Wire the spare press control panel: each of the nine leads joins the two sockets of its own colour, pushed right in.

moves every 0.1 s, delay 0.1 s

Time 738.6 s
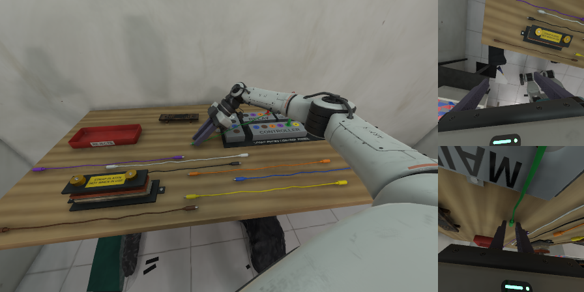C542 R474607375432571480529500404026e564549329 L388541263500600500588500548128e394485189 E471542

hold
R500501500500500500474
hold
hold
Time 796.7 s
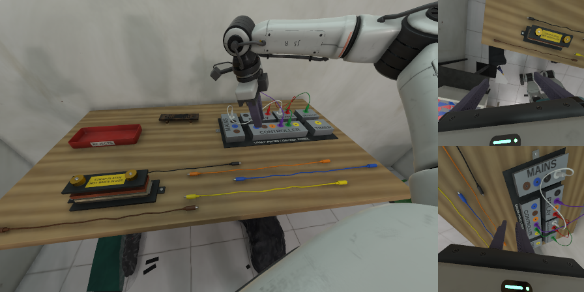C542 R533574362536592515527474593026e578511322 L388541263500600500588500548128e394485189 E471542

R478512482491488490500e463491504
R479514483490488490500e464497504
R481518484490488490500
R483522486491488491500
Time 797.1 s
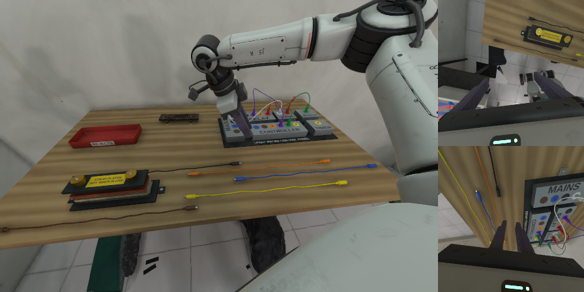C542 R524579354548587510507485599026e562509324 L388541263500600500588500548128e394485189 E471542

R484528487492489492500
R486532488493491492500
R490532491495494495500
R493527495
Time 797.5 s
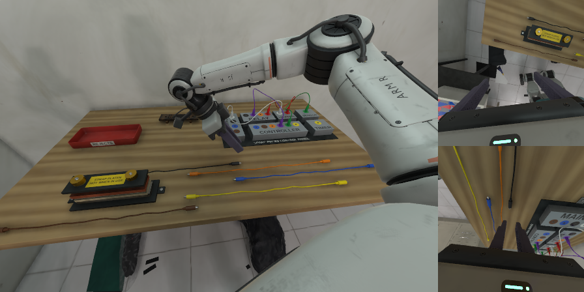C542 R517591348559580508489498599026e547515326 L388541263500600500588500548128e394485189 E471542

R496515497
R499504499500500500500
hold
hold
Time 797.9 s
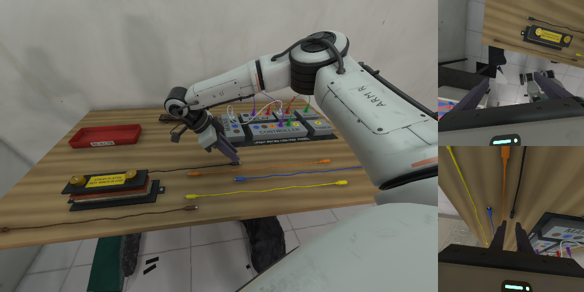C542 R515598346560580508487500599026e544519327 L388541263500600500588500548128e394485189 E471542

R500512501500500501500
R500523501
R500524500
R500518500
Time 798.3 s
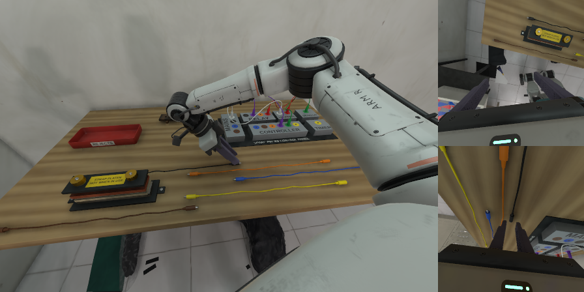C542 R515603346560580508487500599026e543522328 L388541263500600500588500548128e394485189 E471542

R500510500
hold
hold
R499502500500499501474
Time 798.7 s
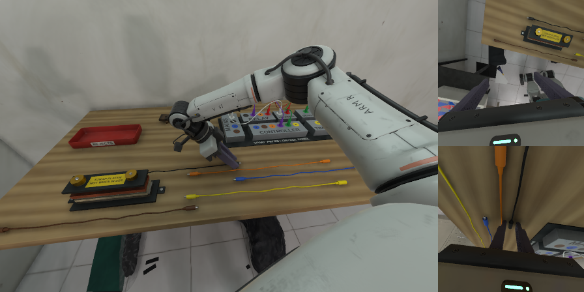C542 R515608347560580508487500599026e542525328 L388541263500600500588500548128e394485189 E471542

hold
hold
hold
hold
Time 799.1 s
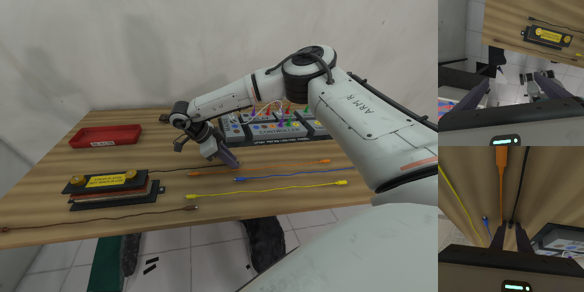C542 R515608347560580508486500599026e542525328 L388541263500600500588500548128e394485189 E471542

hold
R500502500
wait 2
R500491504500501501500
R501480508501502503500
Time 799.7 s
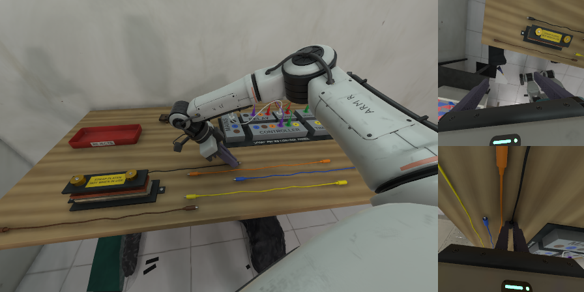C542 R515608346559580508486500599012e542525328 L388541263500600500588500548128e394485189 E471542

R501475510504505508500
R501476512507508512500e526481498
R502479514507509514500e530483497
R502483514507510514500
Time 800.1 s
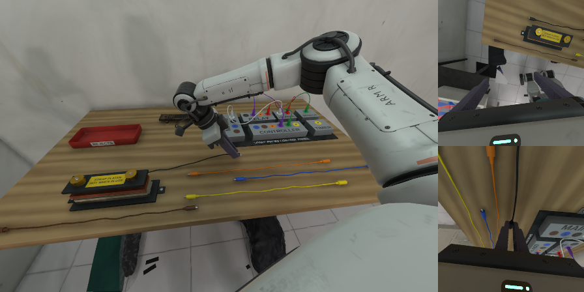C542 R515599351550586509494493600012e550518327 L388541263500600500588500548128e394485189 E471542

R502485515508510514500
R502486516508509514500
R502488517508509515500
R503490518508509515500
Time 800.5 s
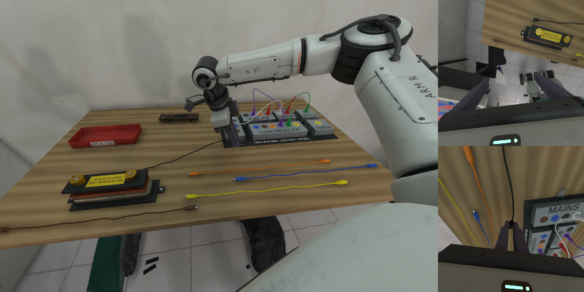C542 R516591357532594514511482598012e564514326 L388541263500600500588500548128e394485189 E471542

R503490520508509514500
R503491520507510514500
R503493520508510515500
R503494520508509515500
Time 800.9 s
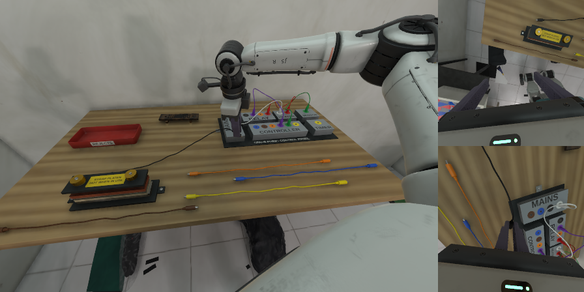C542 R517587366513597521530476592012e577515323 L388541263500600500588500548128e394485189 E471542

R503494520508509515500
R503495521508509514500
R503496521508509514500
R503496521508510515500
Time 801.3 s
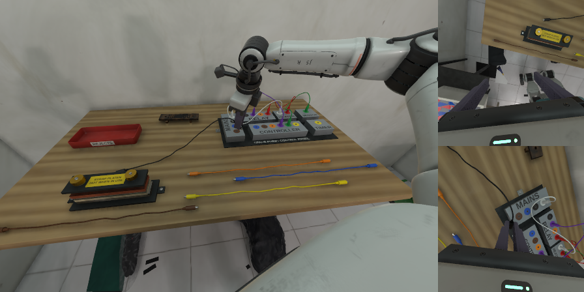C542 R518584375495594533549474583012e589518320 L388541263500600500588500548128e394485189 E471542

R503496521508510515500
R502497521508509515500
R501498521508509514500
R501498521507509514500e514508492
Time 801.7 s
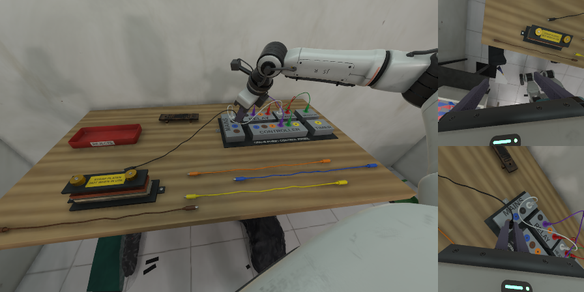C542 R519583384480587545566478572012e598523316 L388541263500600500588500548128e394485189 E471542

R501499521508509515500e511506493
R500500522508509515500e510509494
R498502521508510515500
R497504522508510515500
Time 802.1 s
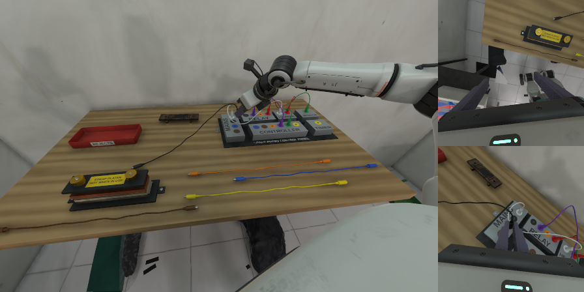C542 R520583394469575558579486560012e603527313 L388541263500600500588500548128e394485189 E471542

R495509523508509513500
R493514523507508512500
R494518517504504508500
R497519510
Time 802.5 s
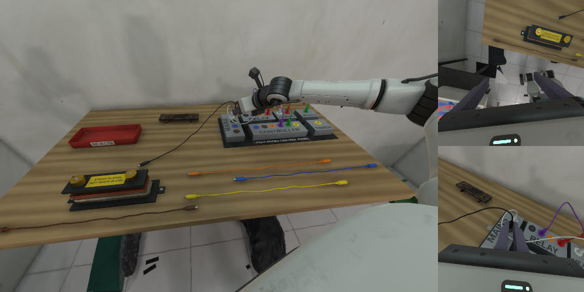C542 R517587404464561570588498547012e602532314 L388541263500600500588500548128e394485189 E471542

R499512504
R499504501500501500500
hold
hold
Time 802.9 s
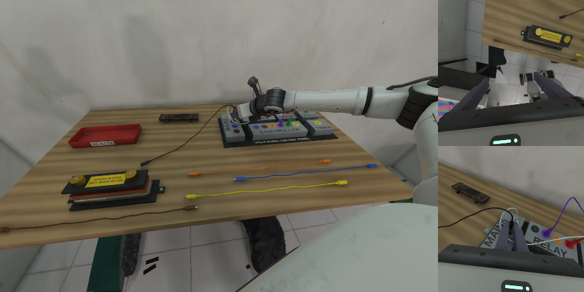C542 R516592407463559572589500546012e601534316 L388541263500600500588500548128e394485189 E471542

hold
hold
R501502500
R501505500
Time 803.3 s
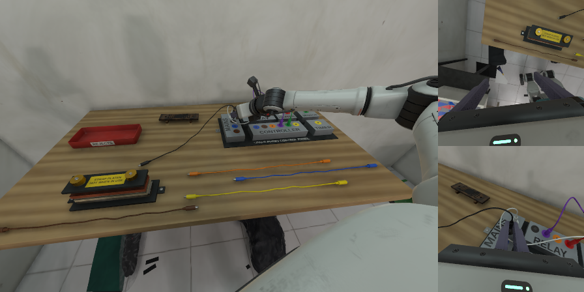C542 R516592407463559572589500546012e600534316 L388541263500600500588500548128e394485189 E471542

R500508501
R500508501
R501508499
R501509499499500499500
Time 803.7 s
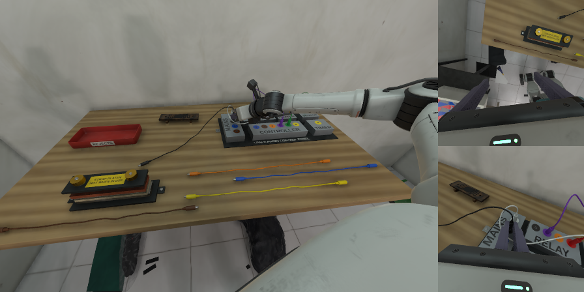C542 R517595407463559572589500546012e600535316 L388541263500600500588500548128e394485189 E471542

R502511499498500499500
R503514499497500498500e497499502
R503516499e497498502
R504517499497501498500
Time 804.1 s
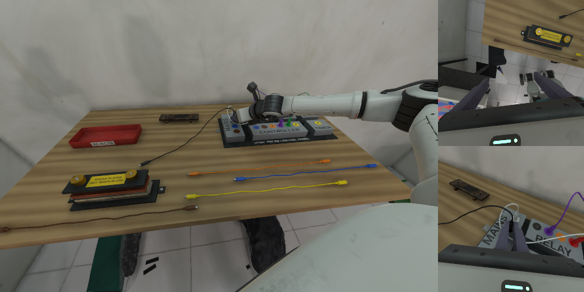C542 R516597407463560571589500546012e600536317 L388541263500600500588500548128e394485189 E471542

R505519498496501498500
R505522498495501497500
R505523498
hold
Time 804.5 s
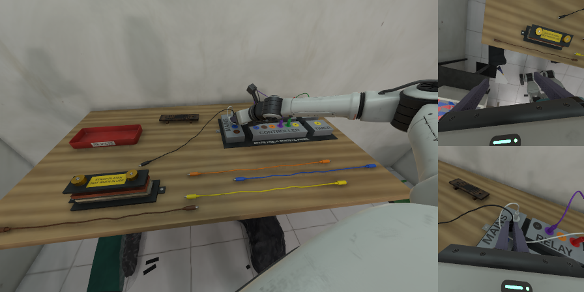C542 R516598407463559571589500546012e599536317 L388542263500600500588500548128e394485190 E471542

hold
R503512500498501498500
R500503501500500500510
R500500501500500500500
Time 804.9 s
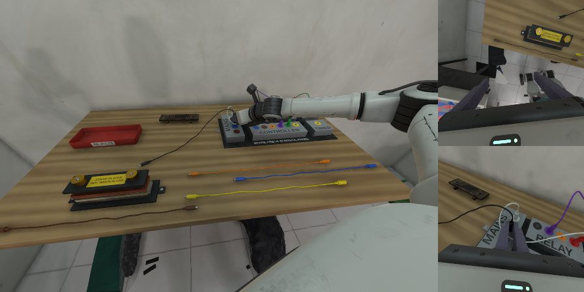C542 R516598407463559572589500546012e600536317 L388542263500600500588500548128e394485189 E471542

hold
hold
R500499499
R503492492
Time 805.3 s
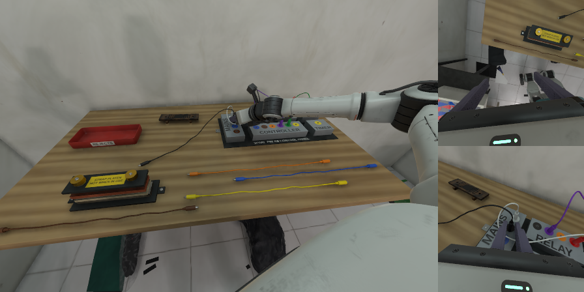C542 R516597407463559572589500546022e600536316 L388541263500600500588500548128e394485189 E471542

R506483484500500500504
R506475475498501501500
R503472468495503501500
R494477469490506502500
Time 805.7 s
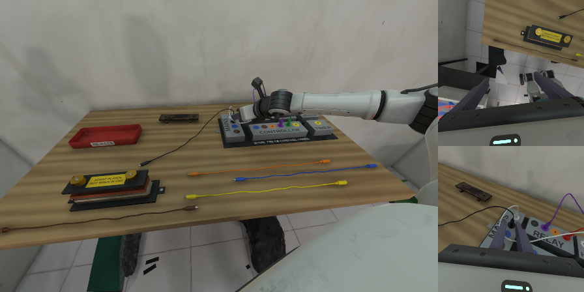C542 R519589398464560571589501545026e605535312 L388541263500600500588500548128e393485189 E471542

R485483472486508504500e491487506
R477489475485508504500e483484512
R472492475484507504500e480485514
R466492472484506505500e476485515
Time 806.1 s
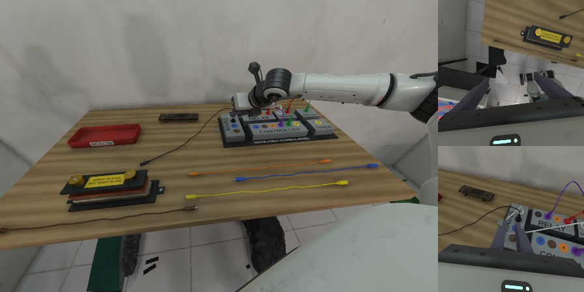C542 R514583389471572564595512529023e603529312 L388541263500600500588500548128e393485188 E471542

R459491468484505507500
R451490464483503508500
R442489459482501510500 L496501494
R498495495503498499500 L496501494 B500500500
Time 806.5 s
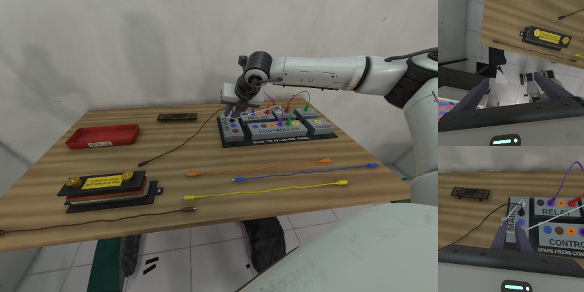C542 R509584387481583553598518507023e590524318 L387540263499600499588501548128e392484187 E471542

R503493496
hold
hold
R486497489497497504500
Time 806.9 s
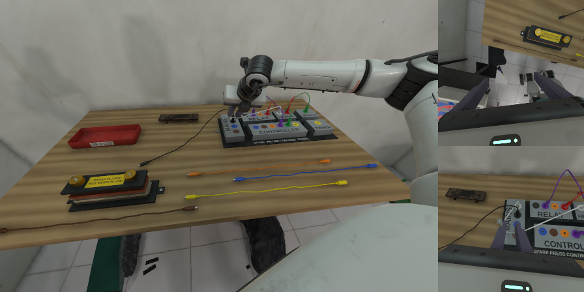C542 R513584390484580558599514509023e592526319 L388541263500600500588500548128e393485188 E471542

R489495489498498504490 L499500497
R488496490498497503490
R486496490498497503490 L498500498
hold
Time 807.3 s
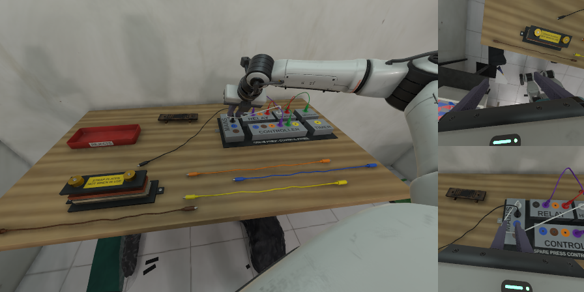C542 R513584390483580557598514509023e592526319 L388541263500600500588500548128e393485188 E471542

R489494491
R495492498499497502510
R498487503
R501479507
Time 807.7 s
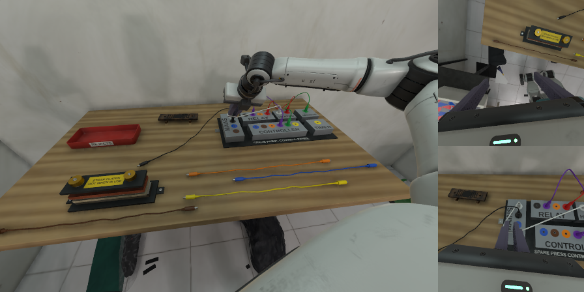C542 R513582390481580557598516510012e593526319 L388541263500600500588500548128e393485189 E471542

R502472509
R500466505e497488499
R498464501e496486499
R495466497 L500500498
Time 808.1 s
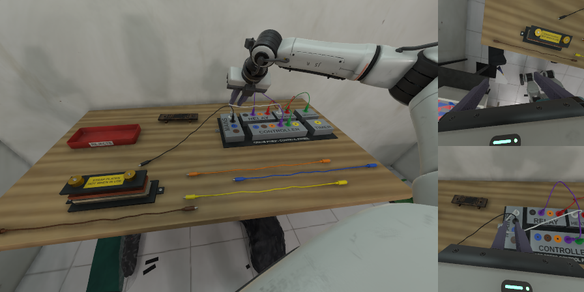C542 R515572395482581556598516510021e592522318 L388541263500600500588500548128e394484188 E471542

R492470493
R492475491
hold
hold
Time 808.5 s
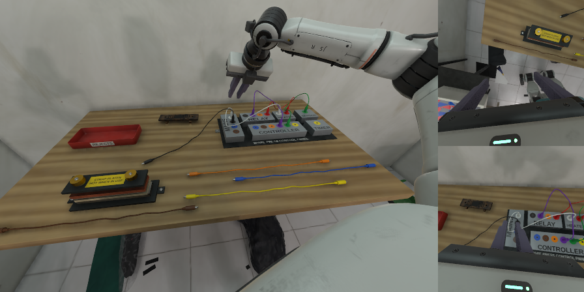C542 R514563394480580556598517512022e592519319 L388541263500600500588500548128e394485190 E471542

hold
hold
hold
hold
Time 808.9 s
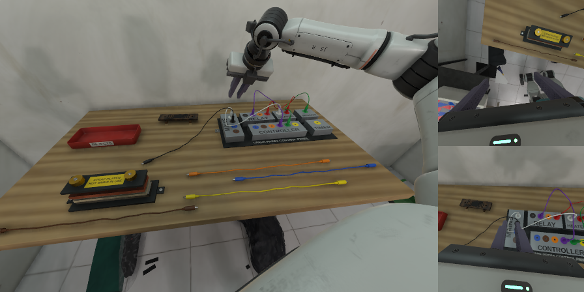C542 R514563394479580556598517512022e592520319 L388541263500600500588500548128e394485189 E471542

R490502494499501500504
R478503487497502501500
R470504483493504503500
R467505482488507504500
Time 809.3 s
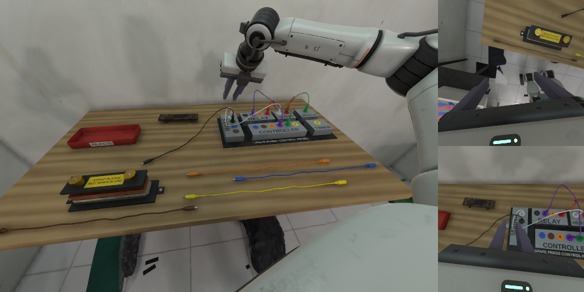C542 R508564390479582553598519509026e589519320 L388541263500600500588500548128e394485189 E471542

R467505482486508505500
R468505482485508506500
R469505482485509506500e472493506
R469505482485509506500e471495506
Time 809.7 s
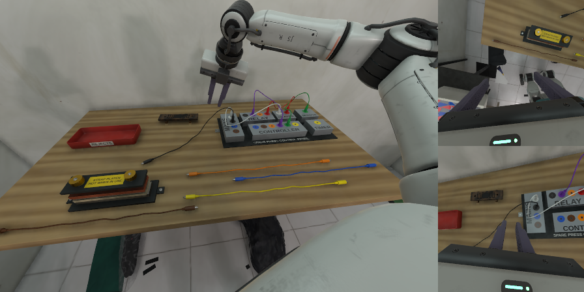C542 R493566382478590537596527492026e577517324 L388541263500600500588500548128e394485189 E471542

R469504483486508506500
R469505483486508506500
R469504483485508506500
R469505482485508506500
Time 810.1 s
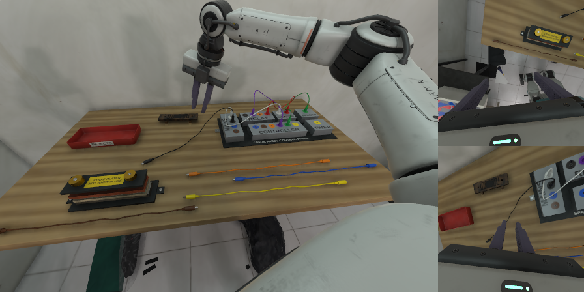C542 R479568374474595519591531473026e564516326 L388541263500600500588500548128e394485189 E471542

R469505482485509506500
R469505483485509506500
R469505483486508506500
R469504483486508506500
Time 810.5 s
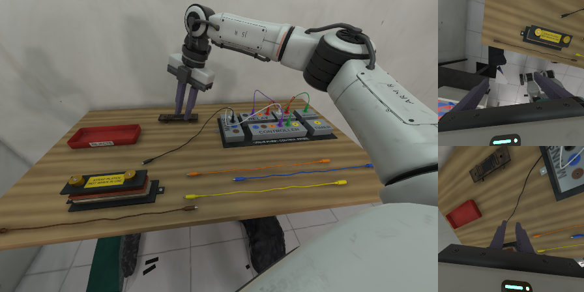C542 R466570366467594501584530454026e553519328 L388541263500600500588500548128e394485189 E471542

R469504483485509506500
R469505482485509506500
R469506483486508506500
R470508483486508506500
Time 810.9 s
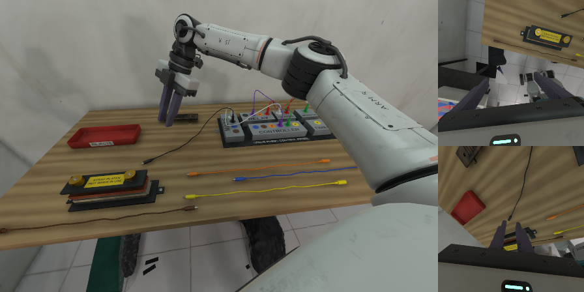C542 R452573359458589485574524437026e543523328 L388541263500600500588500548128e394485189 E471542

R471511484485509506500
R472514485485509506500
R474519485485509506500
R476523486486508506500
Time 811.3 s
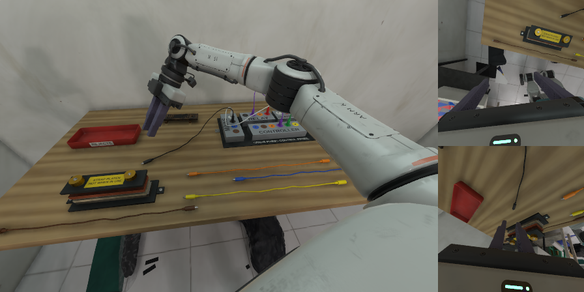C542 R439578351448580472563514424026e536530327 L388541263500600500588500548128e394485189 E471542

R479529488487507506500
R482533491489507505500
R487532493493505503500
R492526495497502502500
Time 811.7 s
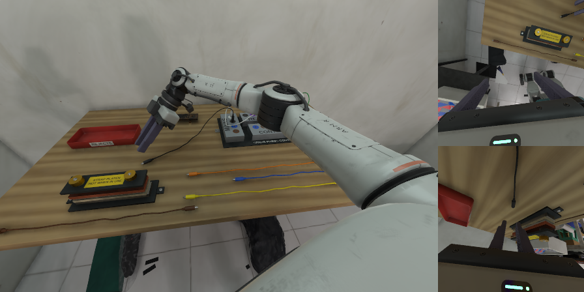C542 R430591346439570464554503416026e533542327 L388541263500600500588500548128e394485189 E471542

R496515498
hold
hold
hold
R504508504501498496500
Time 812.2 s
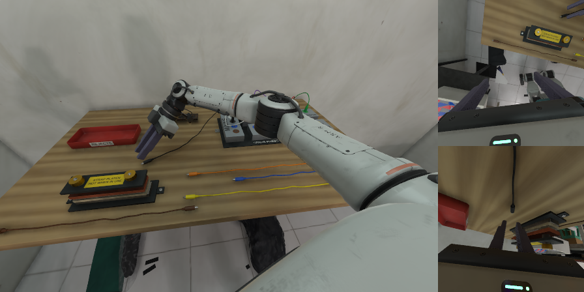C542 R429597345437569463553503415026e532546326 L388541263500600500588500548128e394485189 E471542

R508516507502496494500
R507519506502495494500
R505519504502496494500
R502517502
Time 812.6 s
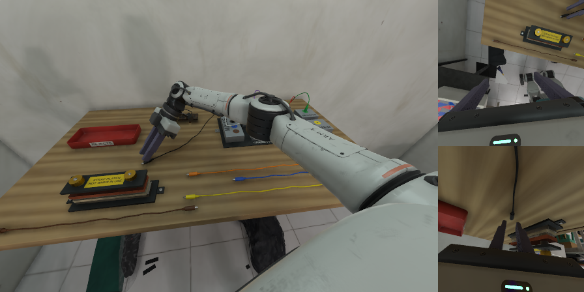C542 R431602348444573462557501418026e525547323 L388541263500600500588500548128e394485189 E471542

R501514501501499499500
R501508500
hold
R500502500500500499474
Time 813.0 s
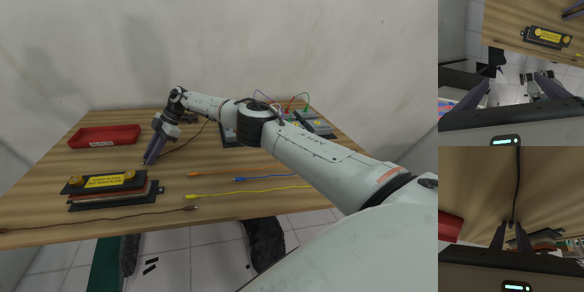C542 R432608348447575462559500419026e520548321 L388541263500600500588500548128e394485189 E471542

hold
hold
hold
hold
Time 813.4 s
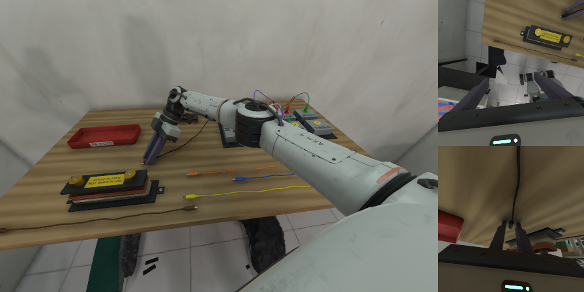C542 R432608348447576462559500419016e519548321 L388541263500600500588500548128e394485189 E471542

hold
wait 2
R502491501
R506479503501500499500
R513466508504499498500
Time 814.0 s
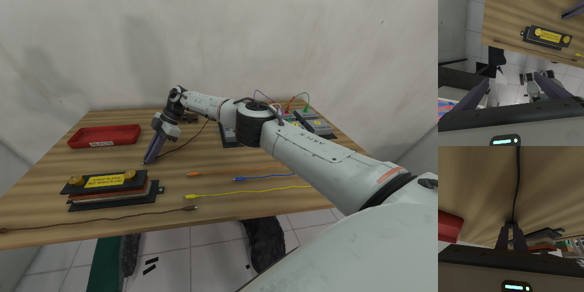C542 R432607348448576461559500419012e520547321 L388541263500600500588500548128e394485189 E471542

R520461512507497496500
R526463515510495493500
R531470517513494491500
R536477519514494490500
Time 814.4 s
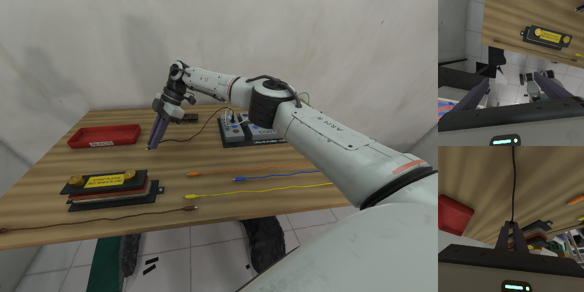C542 R440591353454583468562504422012e528537325 L388541263500600500588500548128e394485189 E471542

R539482520514494490500
R540487521514493490500
R541490521514493490500
R541491521515494490500e526480501
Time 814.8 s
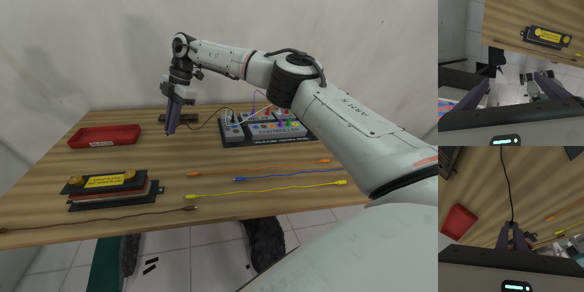C542 R457583362469594484571511430012e537526327 L388541263500600500588500548128e394485189 E471542

R542491521515494490500
R542491521514494490500
R541491521514494490500
R541491521514494490500
